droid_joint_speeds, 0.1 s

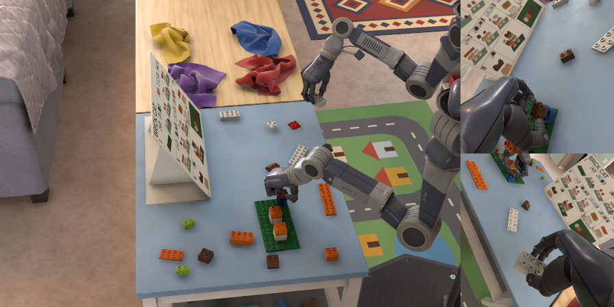R joints 46 33 -34 80 54 -92 -63, 495 -254 871, 0 0 -100, 52 85 0, 25, tips 15 26 124, 24 66 125, 6 67 125, -10 43 56, -22 42 51. L joints 43 13 -56 93 12 -63 -3, 495 147 794, 0 0 -100, -95 30 0, 16, tips 17 -24 106, 17 -67 107, 6 -44 67, -10 -42 59, -21 -40 54. Torso joints 603. Base. Camera 182 1436 2138, 26 -70 -66, -94 -33 -1

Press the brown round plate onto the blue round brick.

[0.00, 0.00, 0.00, 0.00, 0.00, 0.00, 0.00, 0.89, 0.000, 0.000, 0.000, 0.000, 0.000, 0.000, 0.000, 0.000, 0.000, 0.000, 0.000, 0.000, 0.000, 0.000, 0.000, -0.02, -0.07, 0.00, -0.08, -0.11, 0.13, 0.08, 0.86, 0.000, 0.000, 0.000, 0.000, 0.000, 0.000, 0.000, 0.000, 0.000, 0.000, 0.000, 0.000, 0.000, 0.000, 0.000, 0.000, 0.000, 0.000, 0.00]
